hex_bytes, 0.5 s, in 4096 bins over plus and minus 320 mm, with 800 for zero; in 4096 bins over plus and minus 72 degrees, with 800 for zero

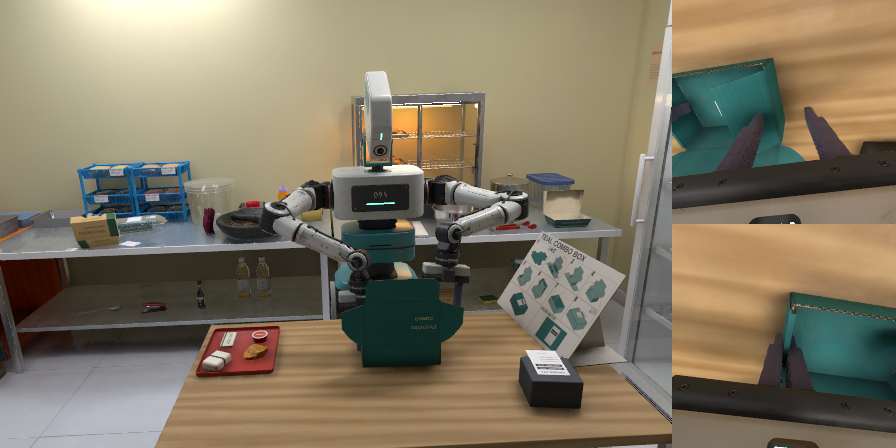R 52 741 1258, 0 98 -20, 100 0 1, 6. L 288 664 1258, -10 97 -21, 100 10 -1, 64. Base. Camera 768, -1 27 96, 100 3 0

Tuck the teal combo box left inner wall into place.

800800800800800800F228357818FB69B7C1804903800800800
